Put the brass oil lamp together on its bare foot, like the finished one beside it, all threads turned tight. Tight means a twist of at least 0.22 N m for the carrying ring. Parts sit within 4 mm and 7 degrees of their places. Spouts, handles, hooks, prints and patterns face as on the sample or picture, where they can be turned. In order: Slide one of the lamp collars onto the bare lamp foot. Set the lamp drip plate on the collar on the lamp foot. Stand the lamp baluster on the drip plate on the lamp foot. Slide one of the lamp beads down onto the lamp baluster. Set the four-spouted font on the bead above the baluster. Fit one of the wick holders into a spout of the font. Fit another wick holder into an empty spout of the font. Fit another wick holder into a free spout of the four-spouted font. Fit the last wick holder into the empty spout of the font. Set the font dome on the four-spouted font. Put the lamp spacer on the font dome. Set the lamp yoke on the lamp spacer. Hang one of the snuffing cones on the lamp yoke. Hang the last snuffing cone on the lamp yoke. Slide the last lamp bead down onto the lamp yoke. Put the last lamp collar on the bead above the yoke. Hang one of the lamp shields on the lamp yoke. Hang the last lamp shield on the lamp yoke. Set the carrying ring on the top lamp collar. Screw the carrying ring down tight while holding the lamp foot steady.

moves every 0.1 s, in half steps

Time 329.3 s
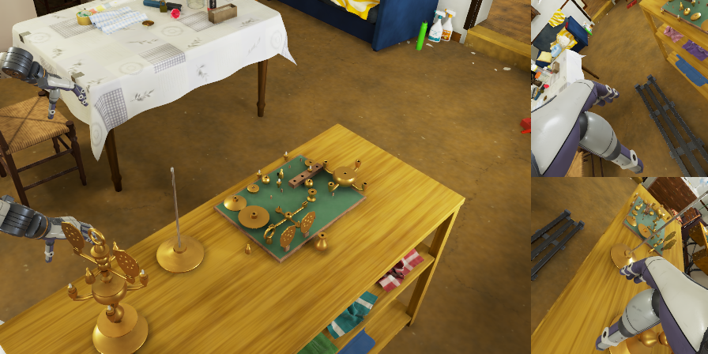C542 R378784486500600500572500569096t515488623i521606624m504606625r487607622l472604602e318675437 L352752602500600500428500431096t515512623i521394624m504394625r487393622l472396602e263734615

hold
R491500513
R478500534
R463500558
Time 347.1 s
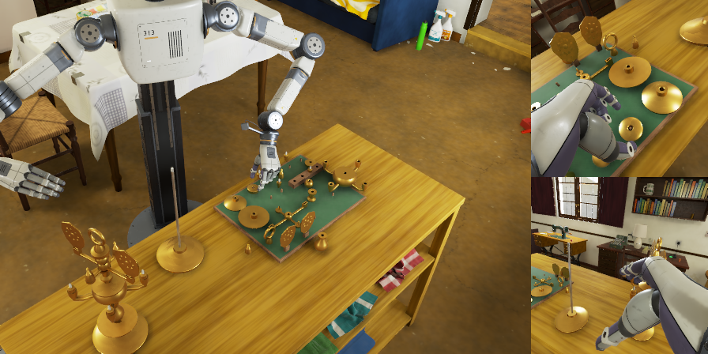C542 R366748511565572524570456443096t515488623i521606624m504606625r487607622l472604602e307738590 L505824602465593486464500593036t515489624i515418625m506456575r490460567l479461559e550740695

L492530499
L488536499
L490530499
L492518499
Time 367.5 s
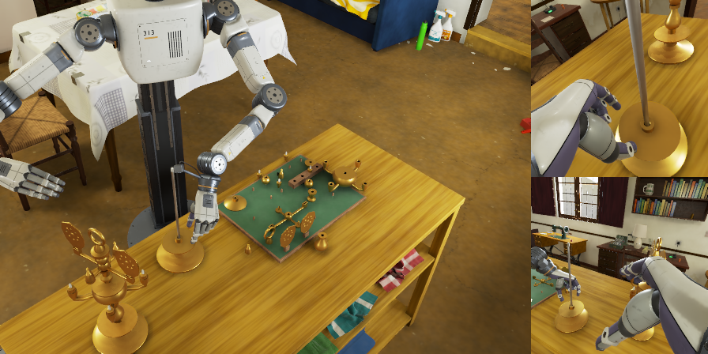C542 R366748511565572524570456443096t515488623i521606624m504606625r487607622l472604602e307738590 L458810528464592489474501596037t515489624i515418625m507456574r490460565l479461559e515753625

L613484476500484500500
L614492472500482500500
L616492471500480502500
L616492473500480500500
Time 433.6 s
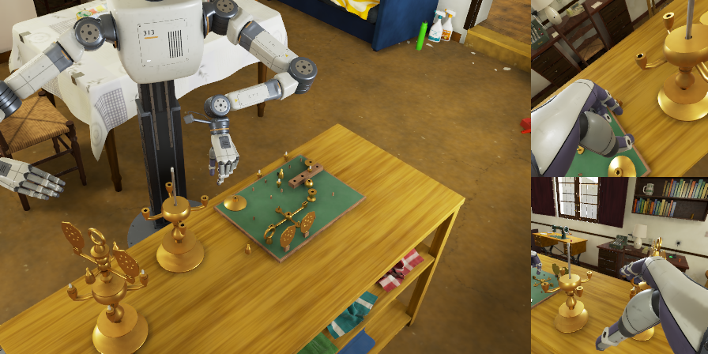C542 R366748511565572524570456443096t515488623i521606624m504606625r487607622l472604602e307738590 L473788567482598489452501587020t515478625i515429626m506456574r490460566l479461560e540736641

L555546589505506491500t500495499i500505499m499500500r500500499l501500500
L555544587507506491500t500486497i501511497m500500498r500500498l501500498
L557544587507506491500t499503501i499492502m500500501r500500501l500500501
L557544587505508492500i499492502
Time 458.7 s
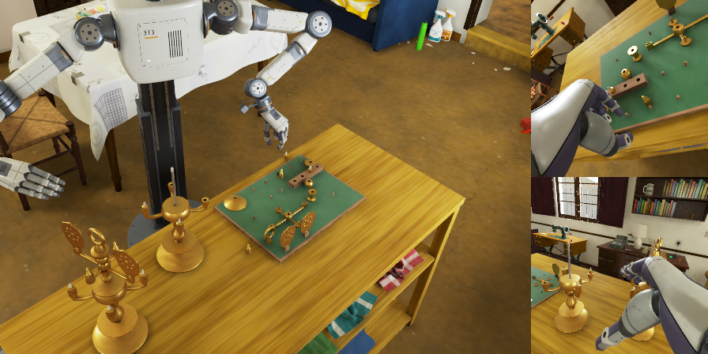C542 R366748511565572524570456443096t515488623i521606624m504606625r487607622l472604602e307738590 L523810639500600500415500553016t515475624i515432625m507456575r490460566l479461559e555720699

L566564558
L553558550500498500500
L540546539
L526530523
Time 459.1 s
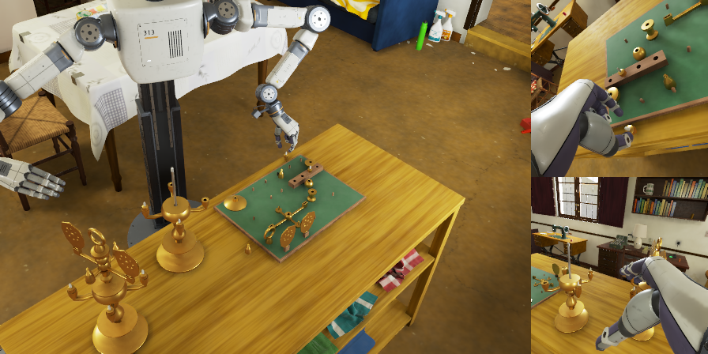C542 R366748511565572524570456443096t515488623i521606624m504606625r487607622l472604602e307738590 L533821648500600500415500552016t515475624i515432625m507456575r490460566l479461559e553717706

L513514509
hold
hold
L498512502
L500526502
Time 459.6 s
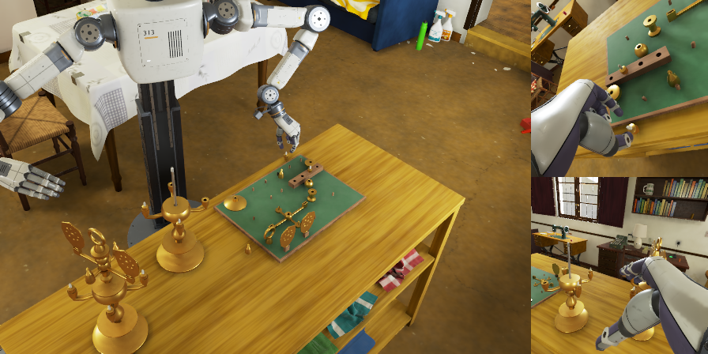C542 R366748511565572524570456443096t515488623i521606624m504606625r487607622l472604602e307738590 L534823649500600500414500552016t515475624i515432625m507456575r490460566l479461559e553717706

L500536502
L500534502
L500530502e504514478
L500522500
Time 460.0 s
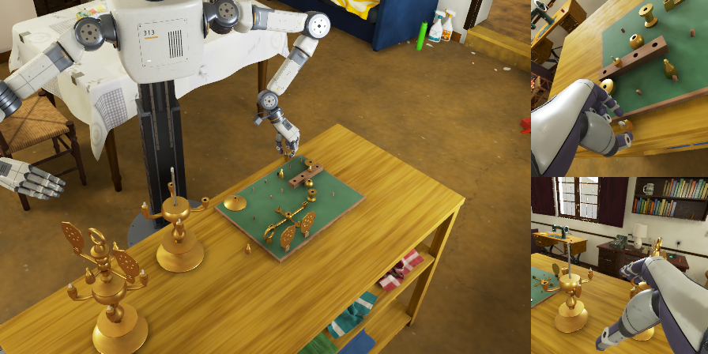C542 R366748511565572524570456443096t515488623i521606624m504606625r487607622l472604602e307738590 L534829650500600500414500552016t515475624i515432625m507456575r490460566l479461559e554721703

L500512498
hold
hold
hold
Lt500495500i500504500
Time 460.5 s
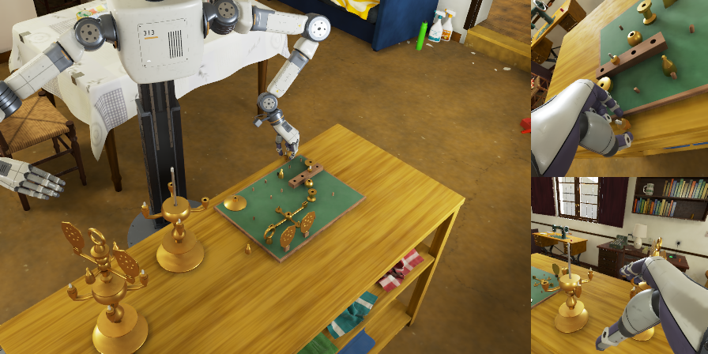C542 R366748511565572524570456443096t515488623i521606624m504606625r487607622l472604602e307738590 L534831650500600500414500552015t515474624i515432625m507456575r490460566l479461559e554722701

hold
Lt500495500i500504500
Lt500496500i500504500
Lt500496500i500504500
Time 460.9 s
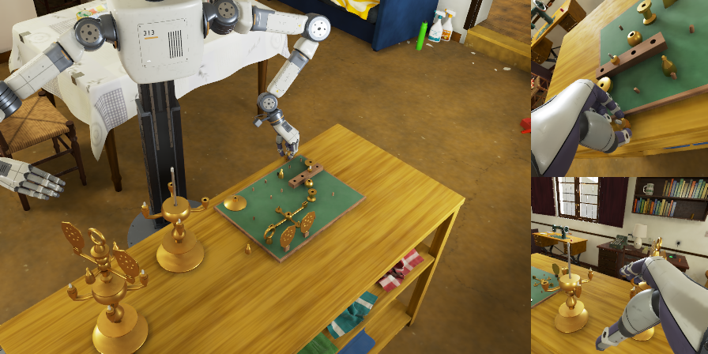C542 R366748511565572524570456443096t515488623i521606624m504606625r487607622l472604602e307738590 L534831650500600500414500552007t515468625i515437625m507456575r490460566l479461559e554722701

Lt500496500i501504500
Lt500499500i500501500
Lt500495498i500505498m500500498r500500498l500499499
Lt501493498i501506498m500500497r500500497l501500497
Lt500492498i501507498m500500497l501500497
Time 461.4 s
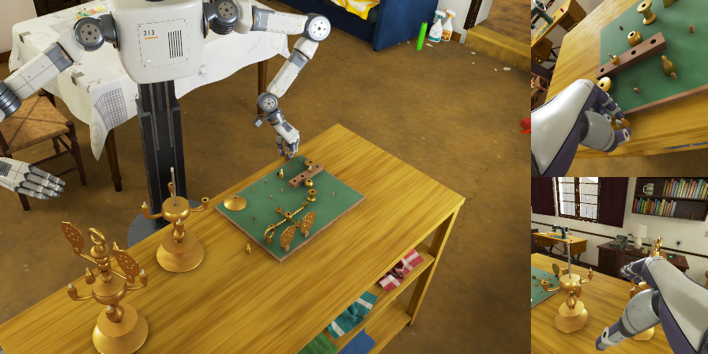C542 R366748511565572524570456443096t515488623i521606624m504606625r487607622l472604602e307738590 L534831650500600500414500552005t515467624i515438625m507456573r490460564l479461558e554722701

L500490500m500500497r500500497
L500474500m500500497r500500497l500500498
L498448496t501493498m500500497l500500498
L493424489500502500500m500500497r500500497l500499498
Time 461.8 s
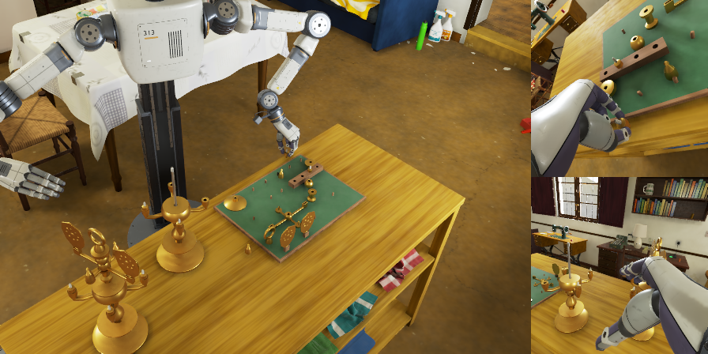C542 R366748511565572524570456443096t515488623i521606624m504606625r487607622l472604602e307738590 L534826649500600500414500552004t515466624i515438625m507456569r491460561l479461555e554719704

L481416468500508500500
L465428438500516500500m500500497r499499498l500499499
L451444414500522500500
L446454404500526500500
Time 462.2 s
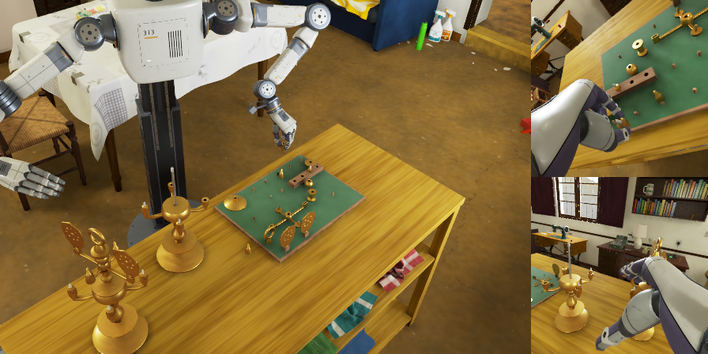C542 R366748511565572524570456443096t515488623i521606624m504606625r487607622l472604602e307738590 L527812639500600500420500560004t515466624i515438625m507456566r490460559l479460553e554717705

L444456403500526500500m500500499r500499499l500499499
L444456403500526500500
L442456405500524500500e507520414
L442456403498524500500e502516406
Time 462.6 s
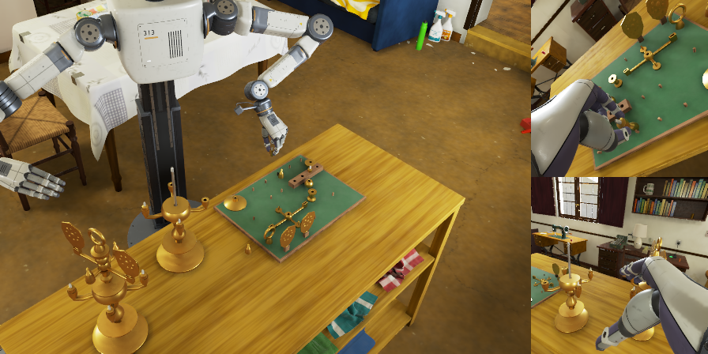C542 R366748511565573524570456443096t515488623i521606624m504606625r487607622l472604602e307738590 L518804622500600500430500571004t515466624i515438625m507456565r490459558l478459552e556722690

L444458403498524500500e498510405
L445458401500526500500
L445456401500526500500
L444458405500524500500
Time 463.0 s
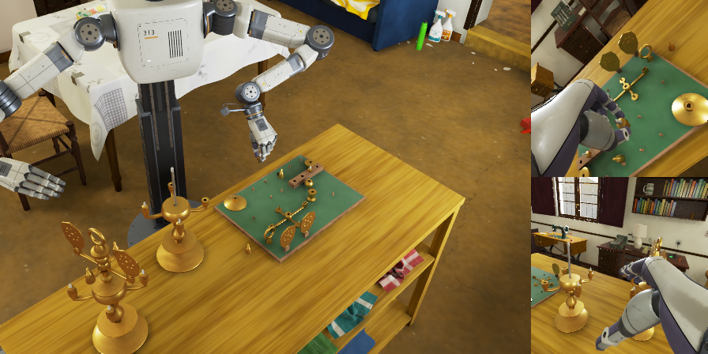C542 R366748511565573524570456443096t515488623i521606624m504606625r487607622l472604602e307738590 L505794600500600500445500584004t515466624i515438625m507456565r490459558l478459552e555723671

L444456405500524502500e482492409
L444456405500524502500e476486409
L444456403498524500500e474480411
L444458403498526500500
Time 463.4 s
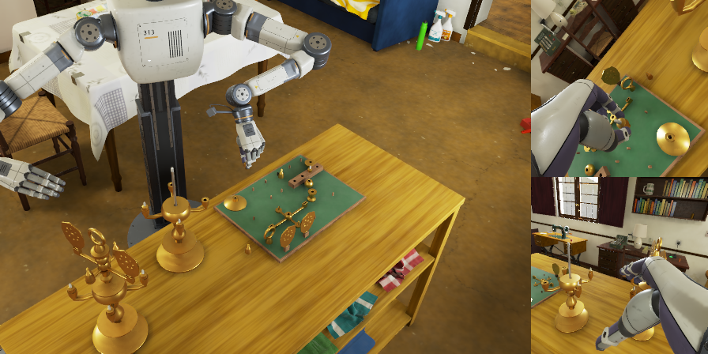C542 R366748511565573524570456443096t515488623i521606624m504606625r487607622l472604602e307738590 L494786581500600500460500592004t515466624i515438625m507456565r490459558l478459552e550721653

L446458404498526500500
L444456403500524500500
L444454403500524500500
L444456405500524500500
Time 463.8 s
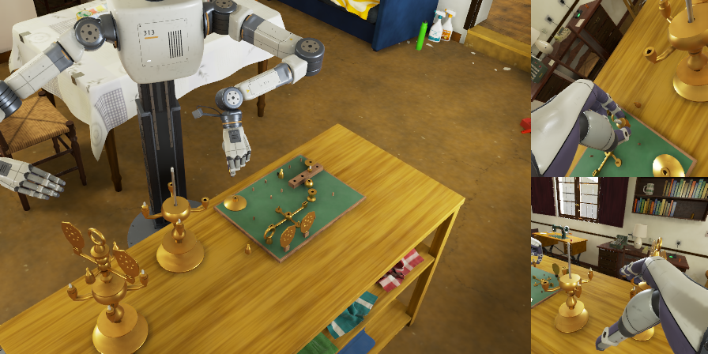C542 R366748511565573524570456443096t515488623i521606624m504606625r487607622l472604602e307738590 L483777562500600500476500597004t515466624i515438625m507456565r490459558l478459552e543718637

L444458405498524500500e453474432
L444456403498526502500
L446462405498524500500
L448472408498524500500
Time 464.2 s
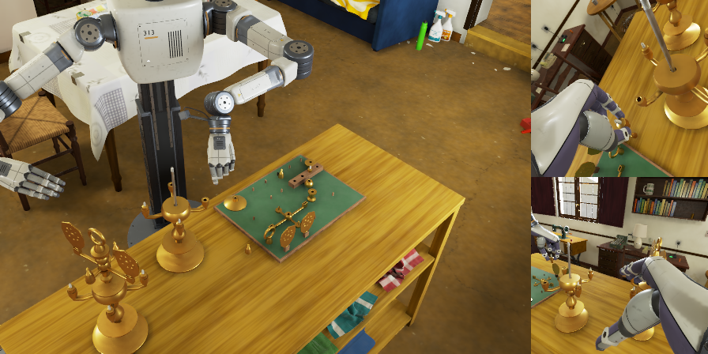C542 R366748511565573524570456443096t515488623i521606624m504606625r487607622l472604602e307738590 L474770545500600500491500600004t515466624i515438625m507456565r490459558l478459552e532713623

L458496429500518500500
L477518457500510502500
L492530485
L502520498498502500500
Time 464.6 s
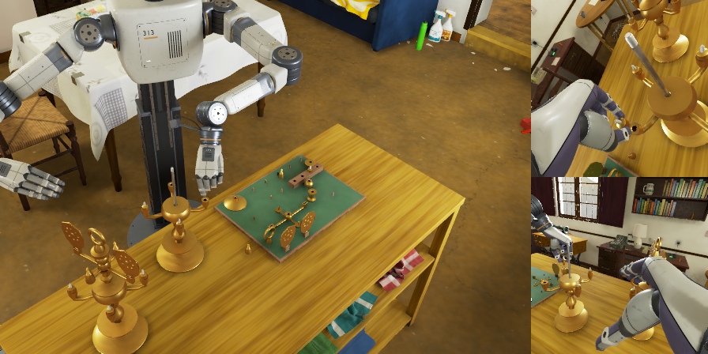C542 R366748511565572524570456443096t515488623i521606624m504606625r487607622l472604602e307738590 L466770532500600501502499600004t515466624i515438625m507456565r490459558l478459552e525715617

L502506502
hold
hold
L498506502
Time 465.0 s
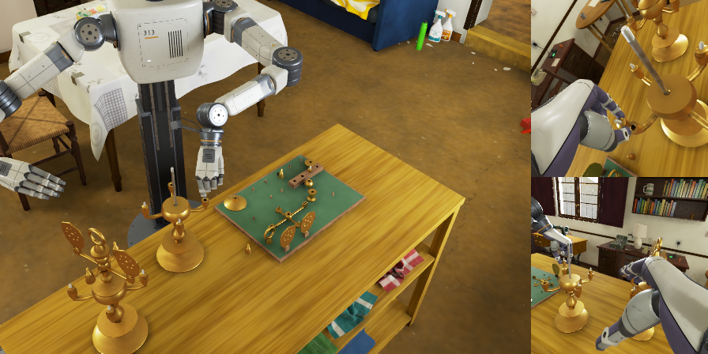C542 R366748511565572524570456443096t515488623i521606624m504606625r487607622l472604602e307738590 L466771532500600500503500600004t515466624i515438625m507456565r490459558l478459552e525716617

L498510502500498502500
L498514502e502502502
L500516502
L500518502
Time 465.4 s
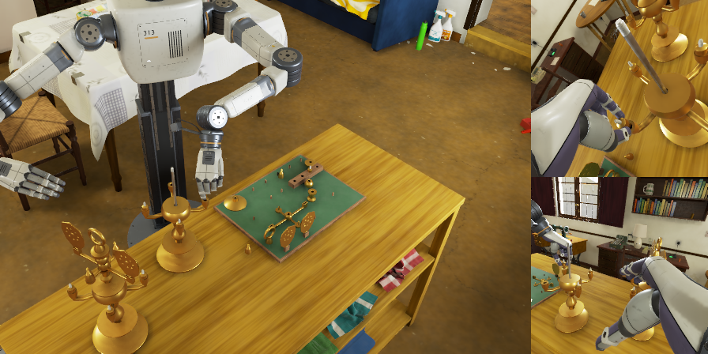C542 R366748511565572524570456443096t515488623i521606624m504606625r487607622l472604602e307738590 L466774533499600500502500600004t515466624i515438625m507456565r490459558l478459552e525716617

L500520500
L500518500
L500518500
hold
